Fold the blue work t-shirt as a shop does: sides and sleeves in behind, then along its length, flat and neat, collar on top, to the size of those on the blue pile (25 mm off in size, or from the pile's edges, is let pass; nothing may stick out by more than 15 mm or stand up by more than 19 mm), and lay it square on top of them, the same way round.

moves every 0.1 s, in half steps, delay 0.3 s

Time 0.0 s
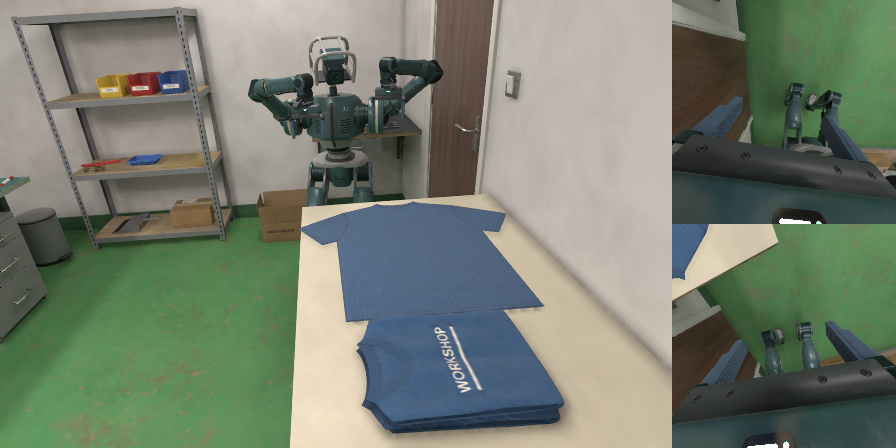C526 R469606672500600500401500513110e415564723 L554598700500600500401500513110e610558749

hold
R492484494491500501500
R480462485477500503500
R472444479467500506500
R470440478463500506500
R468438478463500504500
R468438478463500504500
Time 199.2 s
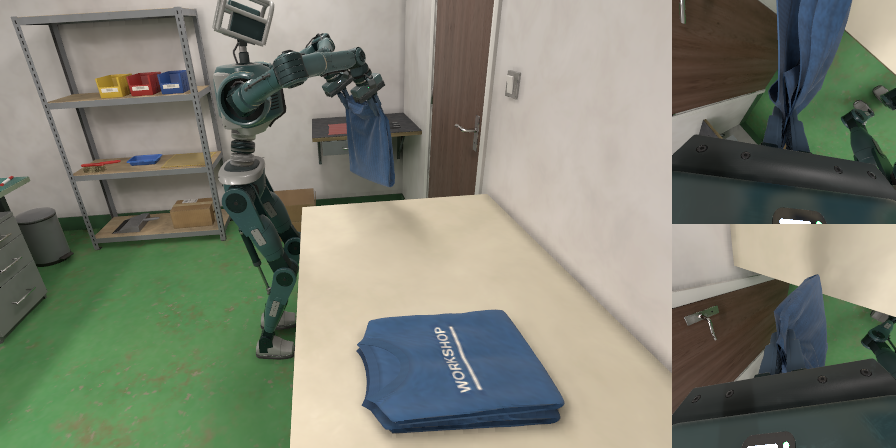C526 R537578630540589521421545458008e466529560 L513579675540589521421545458007e488523738

B501462489
B501461488
B500460488
B500459488
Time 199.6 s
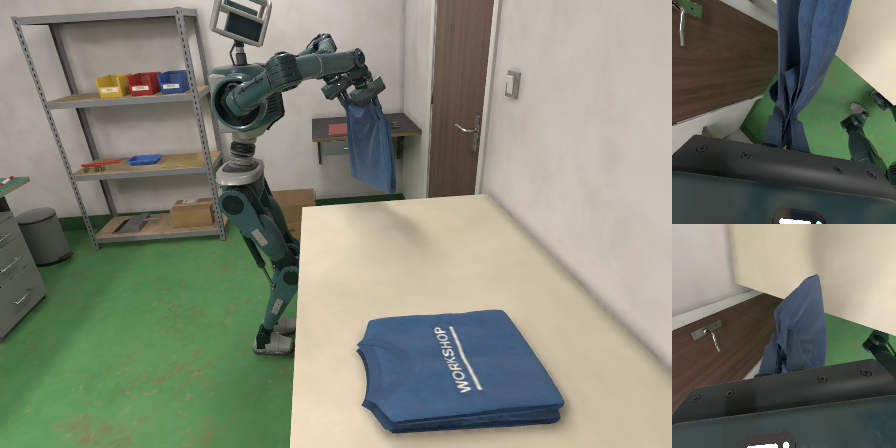C526 R535578612540589520420545461008e463529544 L513579658541589519420545461007e490523721

B500459488
B500459488
B500459488
B501459488
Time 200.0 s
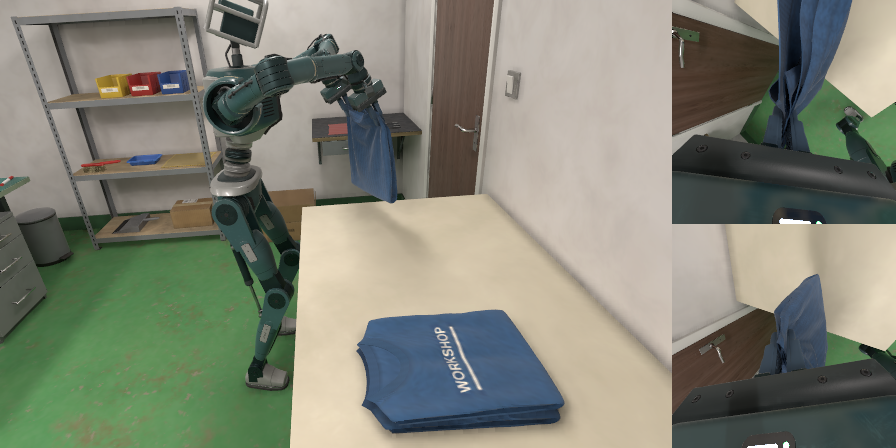C526 R533578588541589518418545464008e457529521 L512579635541589518418545464007e492523696

B501459488
B500460488
B500462489
B500463489
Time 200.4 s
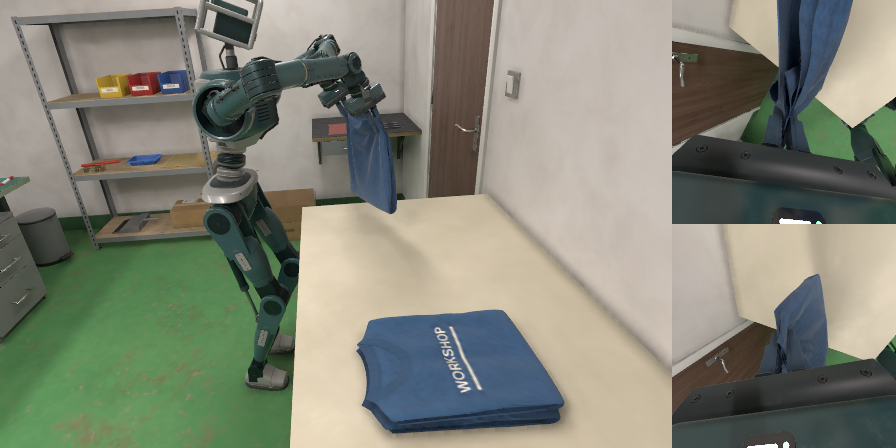C526 R530578569542589517417545467008e453529507 L511579617542589517417545466007e493523681

B500465489
B500466490
B501468491
B501470491
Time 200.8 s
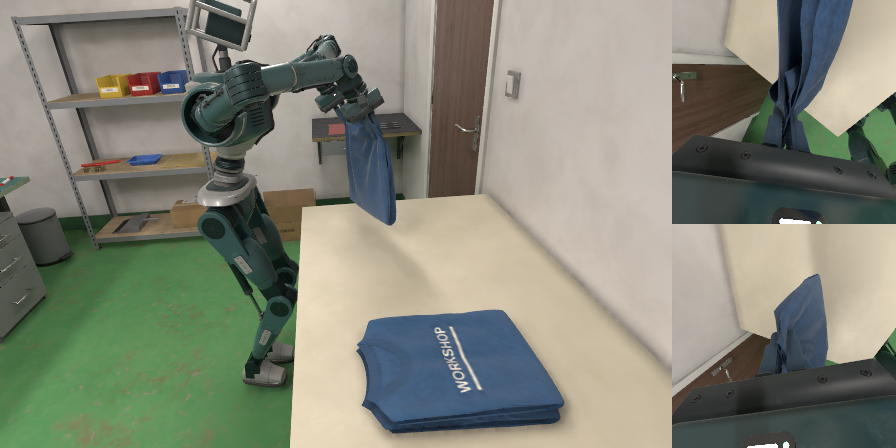C526 R526578547542589515416545470008e446529485 L509579595543589515416545470007e493523658

B500473492
B500475493
B500478494
B500481494
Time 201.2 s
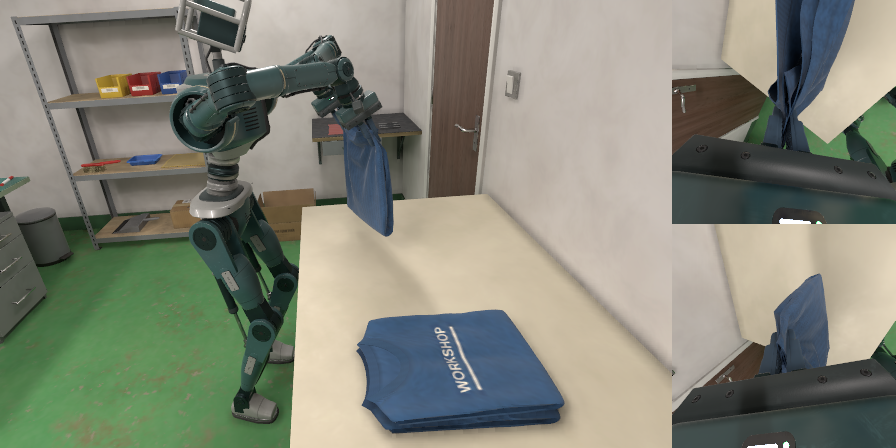C526 R523578532543589514415545472008e443529475 L507579580543589514415545472007e493523646

B500484495
B500487496
B500491497
B500494498
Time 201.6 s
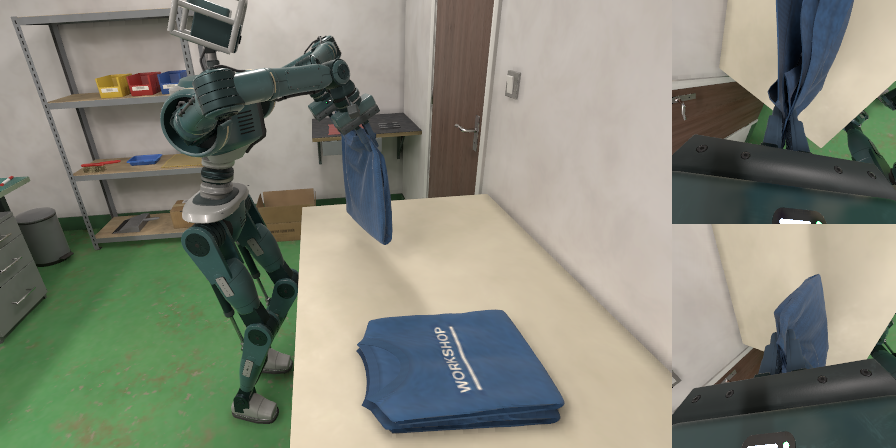C526 R520578519543589514415545474008e438529463 L505579568543589513415545473007e492523633

hold
B502496499
B505490496
B509481493
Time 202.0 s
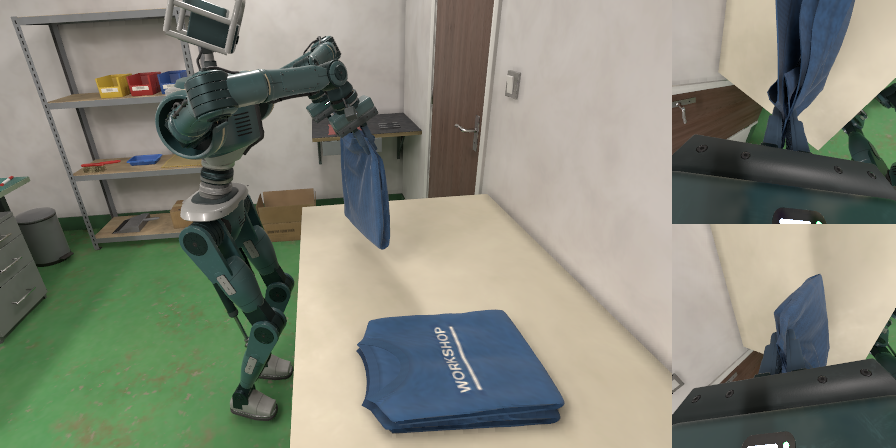C526 R519578515543589513414545474008e437529460 L504579564543589513415545474007e492523630

B512474491
B514470490
B514470489
B512473490
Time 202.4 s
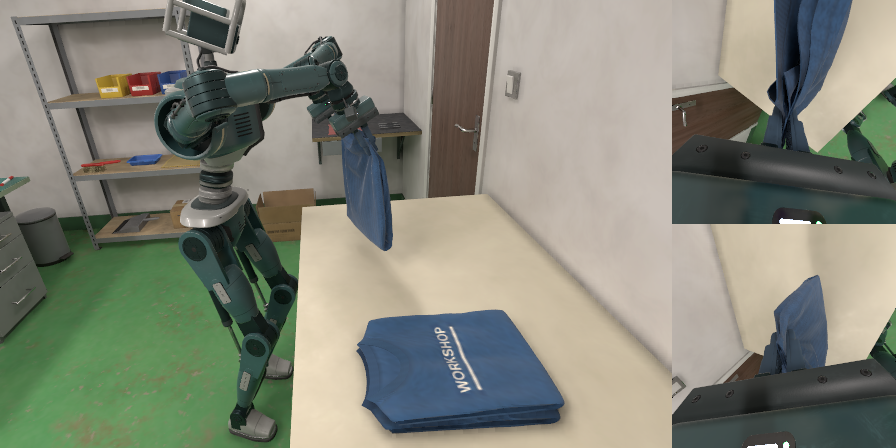C526 R519577510543589512414545475008e437529456 L505579559544589512414545475007e494523625

B510478492
R499498502 B506486495
hold
B500499499
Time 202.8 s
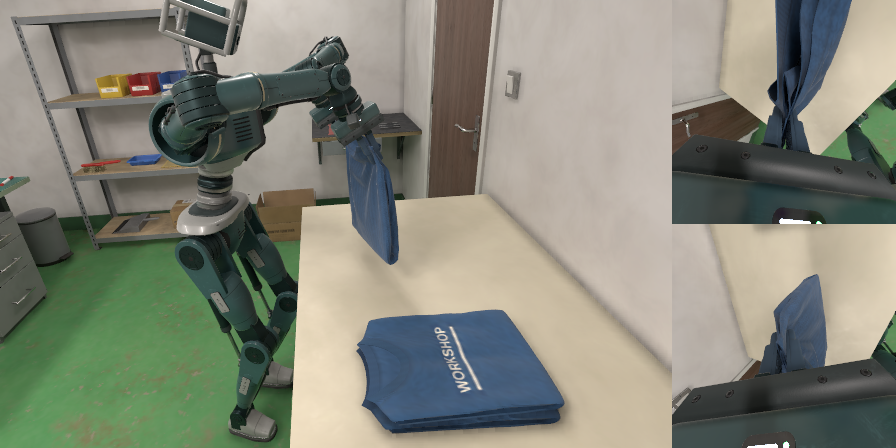C526 R520578493543589512413545478008e436529441 L508579542544589511414545478007e498523609

hold
B501498499
B502497499
B502495499
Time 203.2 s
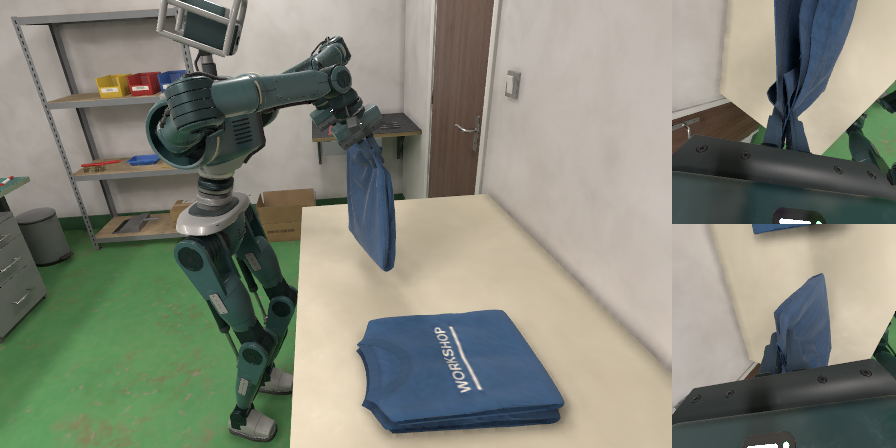C526 R520577488544589511413545478008e436529437 L508579538544589511413545478007e499523604

B502495498
B503494498
B503494498
B503493498
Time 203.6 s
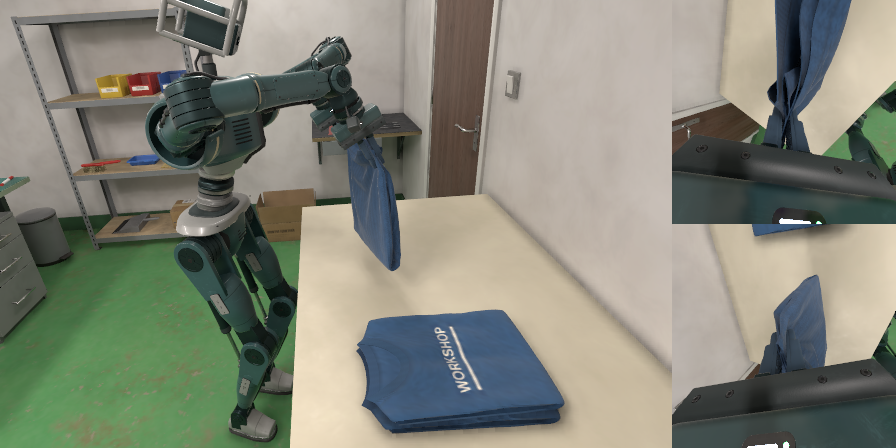C526 R521578487544589511413545479008e436529436 L508579536544589511413545479007e499523603

B504492497
B504491497
B504491497
B504491497
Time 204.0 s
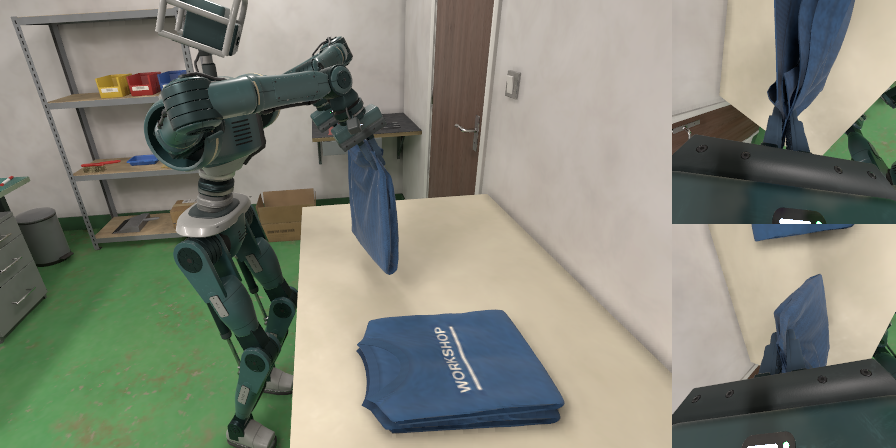C526 R521578483544589511413545479008e435529432 L509579532544589510413545479007e501523598

B505491496
B505490496
B505490496
B504490496
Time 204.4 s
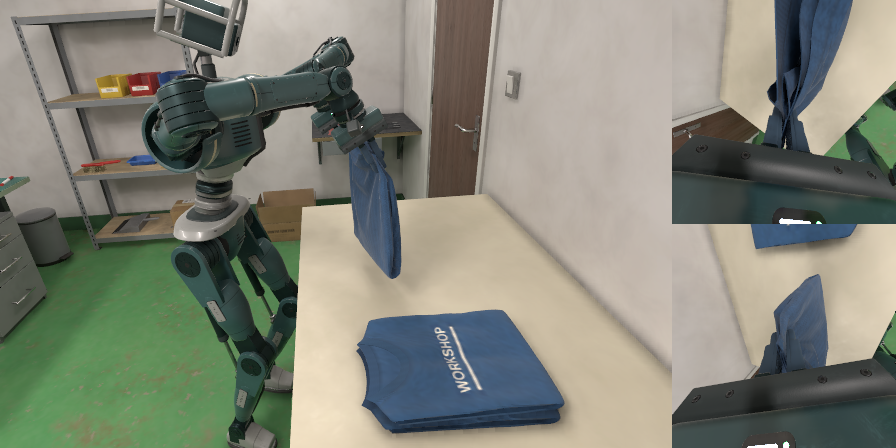C526 R521578478544589510413545480008e435529429 L509579528544589510413545480007e501523595

B504490496
B505490497
B505490497
B505490496
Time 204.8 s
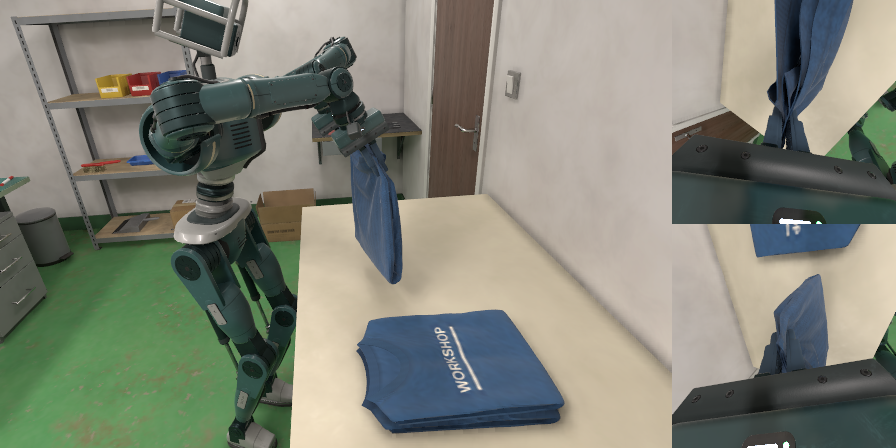C526 R521578472544589510413545481008e435529424 L510579522544589509413545481007e503523589

B504490496
B504491497
B504491497
B504491497
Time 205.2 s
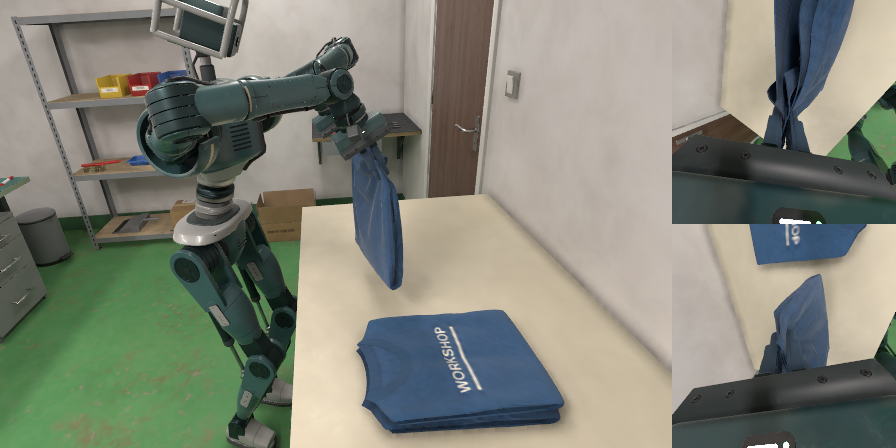C526 R521578467544589509412545482008e434529419 L510579517544589509413545482007e504523583

B504492497
B503493497
B503494497
B503494498
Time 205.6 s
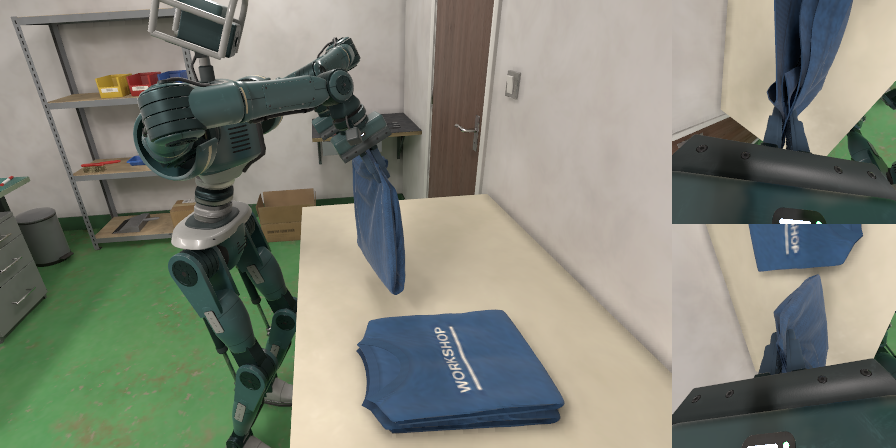C526 R520578461544589509412545483008e433529415 L510579511544589508413545483007e505523578

B503495499
B502495499
B501496498
B501497499
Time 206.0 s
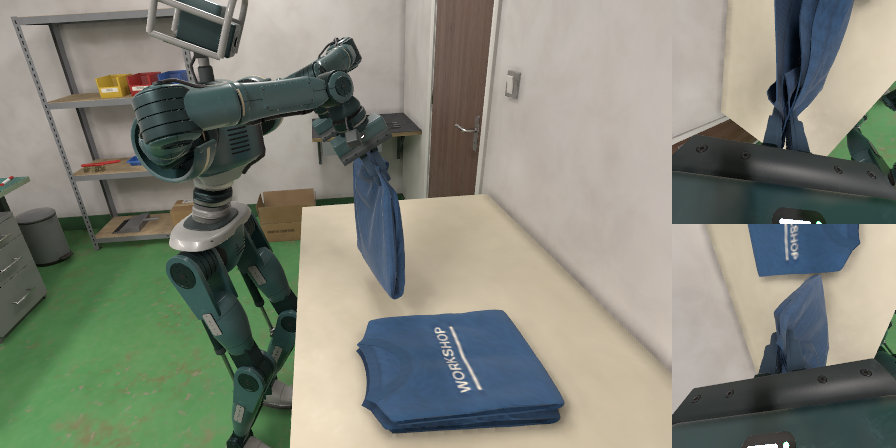C526 R520578457544589509412545483008e433529411 L511579508545589508412545483007e506523575

hold
hold
hold
hold
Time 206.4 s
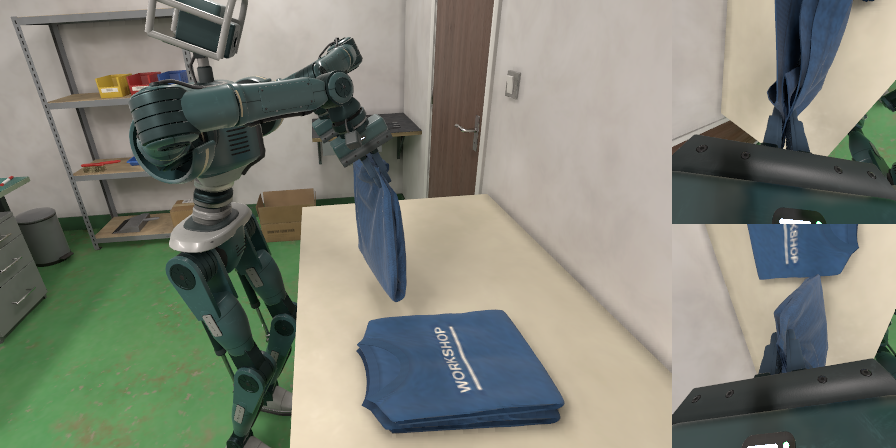C526 R520578455544589508412545484008e433529409 L511579505545589508412545484007e506523572

hold
hold
hold
hold
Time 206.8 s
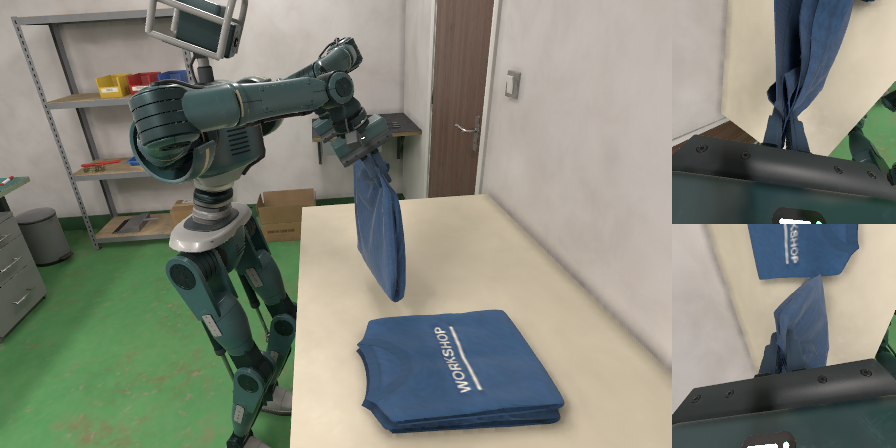C526 R520578455544589508412545484008e433529409 L511579505545589508412545484007e506523572

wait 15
B500499500
B501496499
B503491499
B504485498
B505481497
B506477496
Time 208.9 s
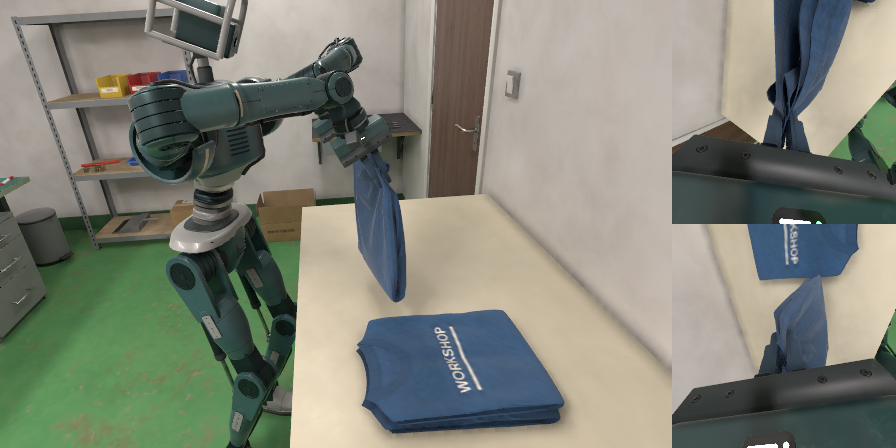C526 R520577454544589508412545484008e433529408 L511579504545589508412545484007e506523571

B507473496
B508470496
B509467495
B509465494
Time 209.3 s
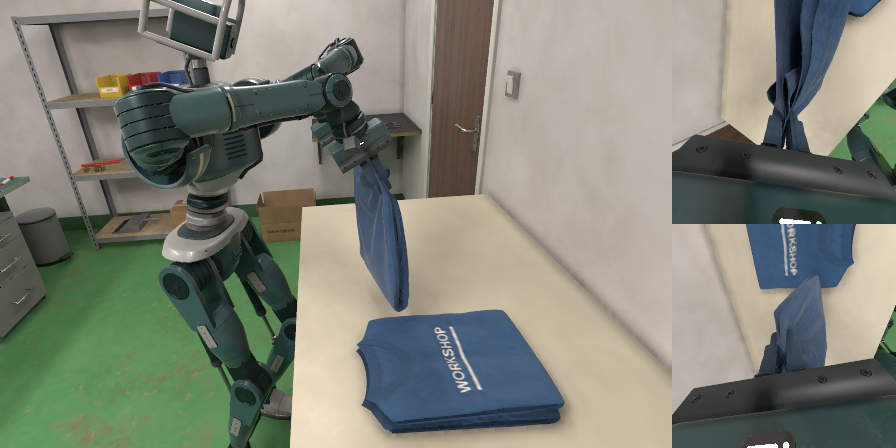C526 R519577445544589508412545484008e431529401 L510579495545589507412545484007e506523563

B509462494
B510462494
B511461494
B511461494
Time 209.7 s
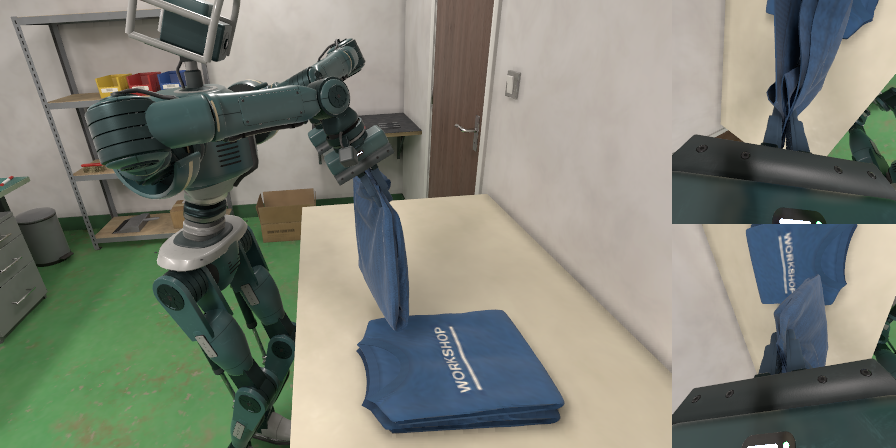C526 R517578426544589507412545486008e428529383 L509579477545589507412545486007e506523544

B510461494
B509462494
B509464495
B509466495
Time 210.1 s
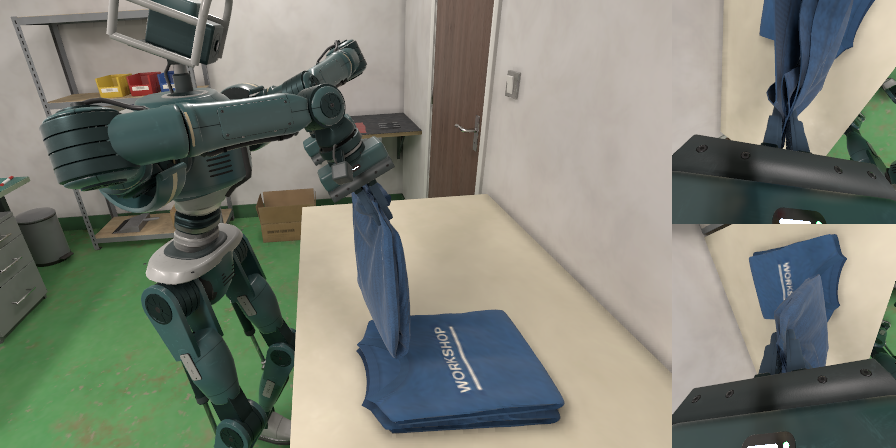C526 R515578410544589507412545487008e426529370 L507579460545589506412545487007e505523530

B509469495
B507472496
B506476497
B505480497
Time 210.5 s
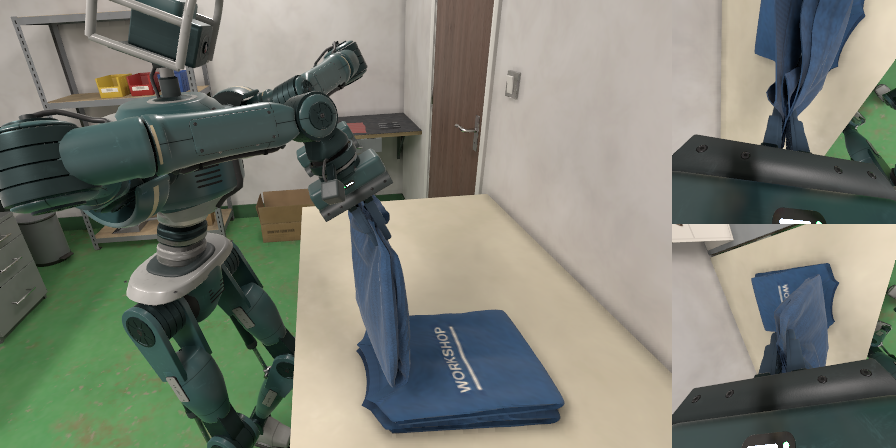C526 R512578393545589506411545489008e422529354 L505579443545589505412545489007e504523512

B504484497
B503489498
B502493499
hold
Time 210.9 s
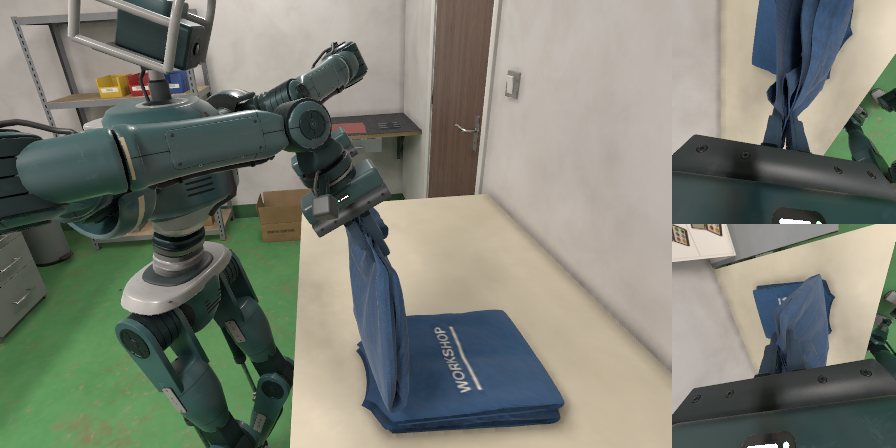C526 R510578382545589505411545490008e420529343 L504579432545589505411545490007e504523501

hold
hold
hold
hold
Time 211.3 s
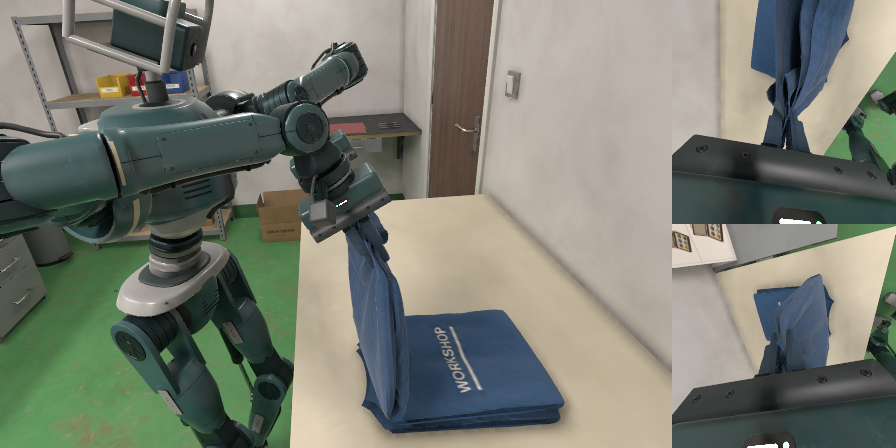C526 R509578379545589505411545490008e419529339 L503579429545589505411545490007e503523497

hold
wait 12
R516500503501502494500 L516500503501500494500
R532498507500502489500 L533498505502500490500
R540498508501502487500 L543498507501502487500
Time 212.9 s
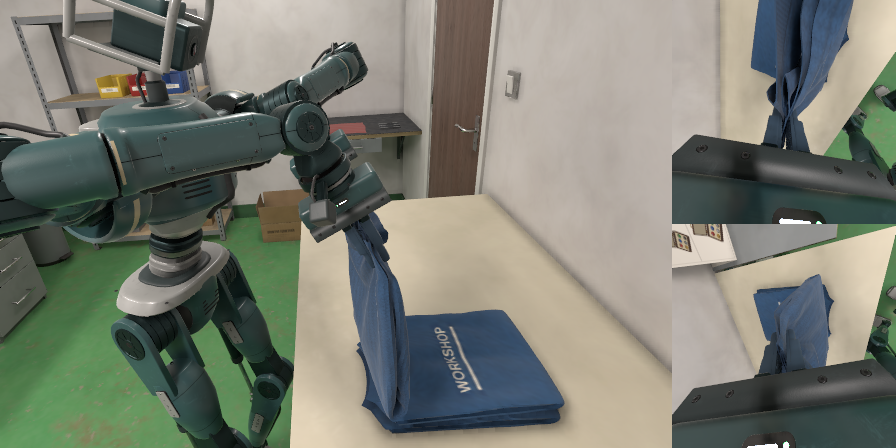C526 R509578379545589505411545490008e419529339 L503579430545589505411545490007e503523497

R543498507502502486500 L544498508501502487500
R543500507502500486500 L544498508502502486500
R544500508502500486500 L547498507502502486500
R544498508502502486500 L547498507502502486500
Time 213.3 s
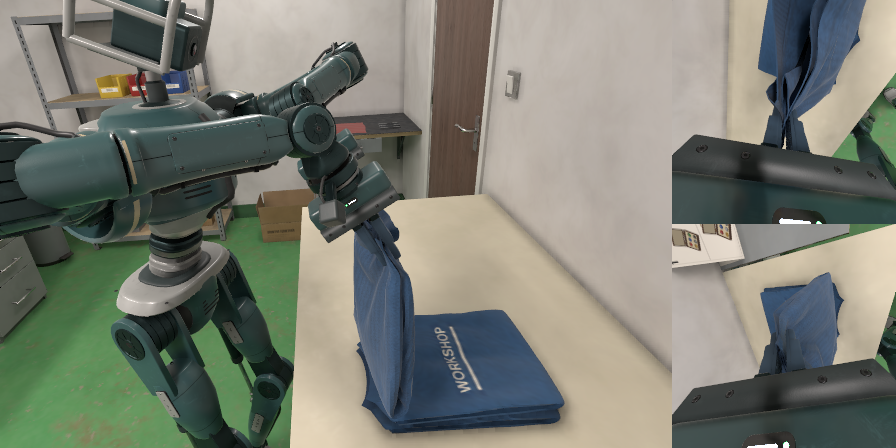C526 R516577380551586505414551491008e422530341 L510579431551586505415551490007e504523499

R546498509502502486500 L549498508502500486500
R546500509502502486500 L549498508500500485500
R549500508501502483500 L549498508500502485500
R551500509501500483500e525502513 L551500509502502486500
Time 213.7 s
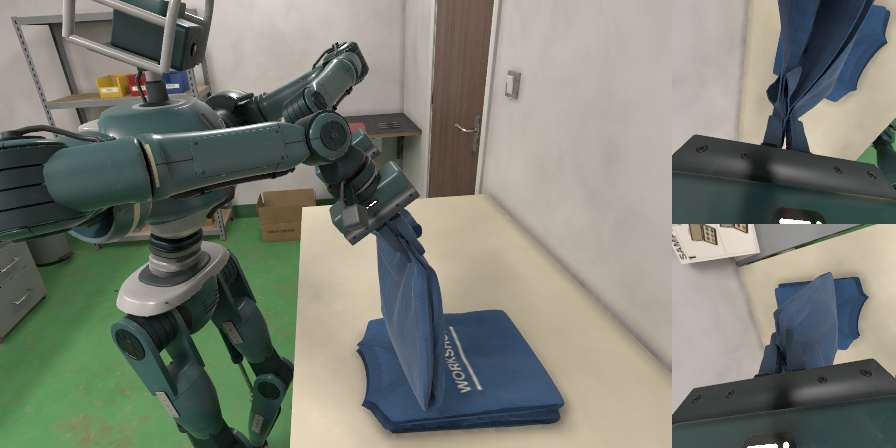C526 R524577382558581506419558492008e426531342 L519579432558581506419558492007e504523501

R553500509501500483500 L554500510503502484500
R554500510503502484500 L557500509501502483500
R556502511503502484500 L557502509501502483500
R558502512502502481500 L559504510501500483500
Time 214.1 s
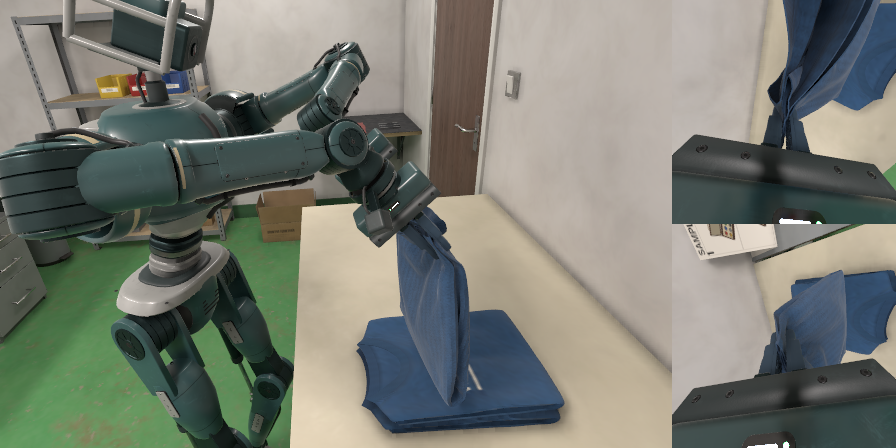C526 R534578384566575506426567493008e431532344 L529579434566575506426567493007e505523503

R558502512502500481500 L561504511501500483500
R558504512501500483500 L559502510501502483500
R559504510501502483500 L559504510501502483500
R557504509500502485500 L557504509500500485500
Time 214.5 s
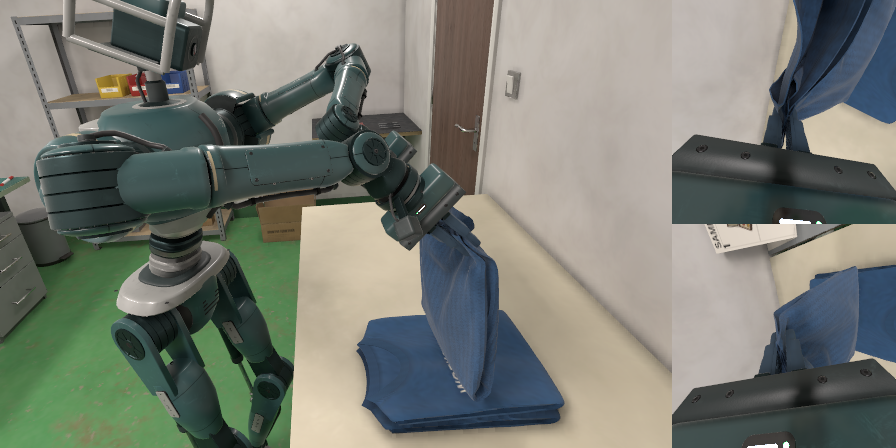C526 R546578386575566506434575495008e438534348 L541579437575566507434575494007e506524505

R553504508502502486500 L555504508501500487500
R551504507501500487500 L553502508501502487500
R551504507501500487500 L552504505500502489500
R551504507500500489500 L551504507500500489500
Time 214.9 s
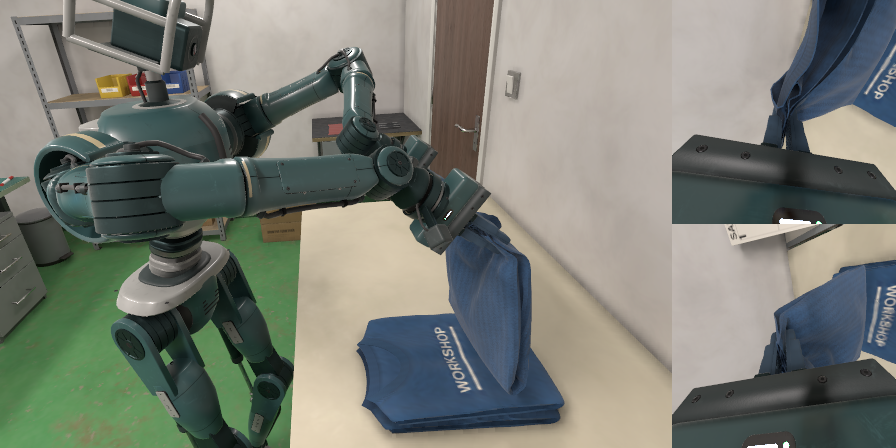C526 R558579388582558506443582496008e445538352 L553580439582557507443582495007e507527507

R551504507500502489500e532516533 L551504507500500489500
R551504507500502489500e532512538 L552504505500502489500
R549504508500500489500e530516537 L550506504499502491500
R545506506499500491500e530520537 L546506504501500492500
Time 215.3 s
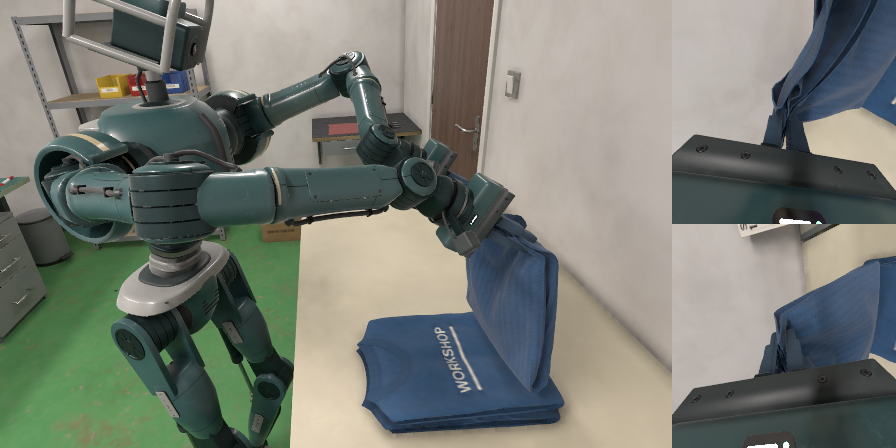C526 R569580390586551507449586496008e452543358 L565581441586551507449586496007e508529507

R541504505501500494500e526522535 L541504505501500492500
R536504502501500494500 L536502502
R532504503 L531504504500500496500
R527504503500500496500 L527504503
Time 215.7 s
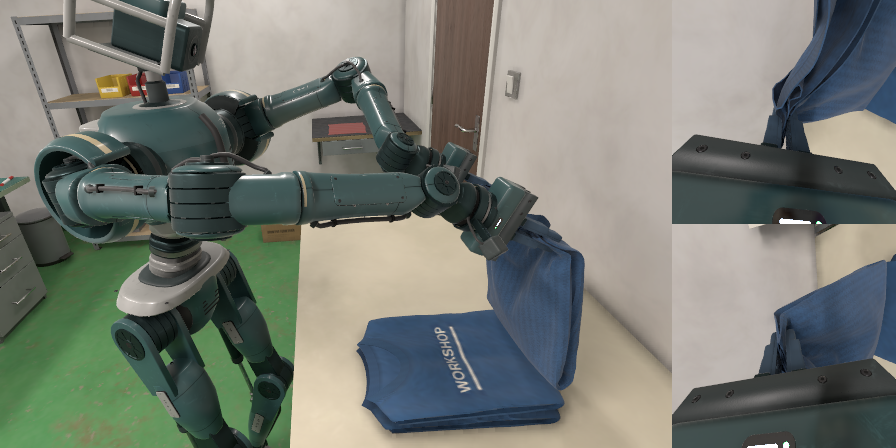C526 R579581391589545506455589497008e459546366 L575583442589545507455589497007e509532507

R523502503 L523504503500500496500
R521502502502502496500 L519504502
R518502503 L517504501
R517502501499500497500 L515502500
